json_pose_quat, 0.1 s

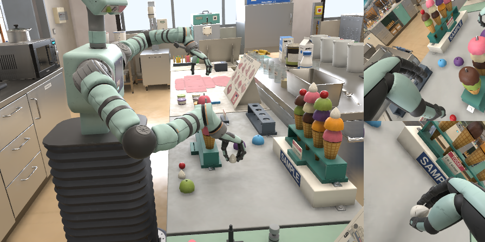R 502 -239 875, 0 0 -100, 100 3 0, 21, tips 13 21 104, 18 54 105, 3 55 105. L 435 217 1095, -9 -18 -98, -90 43 0, 59, tips 13 -4 105, 18 -74 105, 4 -75 106. Base. Camera 317 -1215 1398, 1 94 -35, 100 -3 -6
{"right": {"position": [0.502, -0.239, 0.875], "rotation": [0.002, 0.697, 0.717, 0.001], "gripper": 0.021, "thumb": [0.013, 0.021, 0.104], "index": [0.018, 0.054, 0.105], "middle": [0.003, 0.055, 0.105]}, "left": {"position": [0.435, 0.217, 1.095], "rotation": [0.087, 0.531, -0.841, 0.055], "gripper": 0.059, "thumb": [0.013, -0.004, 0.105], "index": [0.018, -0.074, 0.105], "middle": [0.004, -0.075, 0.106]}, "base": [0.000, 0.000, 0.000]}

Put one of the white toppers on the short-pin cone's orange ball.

{"right": {"position": [0.491, -0.220, 0.920], "rotation": [-0.002, 0.664, 0.748, -0.002], "gripper": 0.006, "thumb": [0.014, 0.034, 0.101], "index": [0.017, 0.045, 0.103], "middle": [0.003, 0.050, 0.104]}, "left": {"position": [0.435, 0.218, 1.094], "gripper": 0.058}}
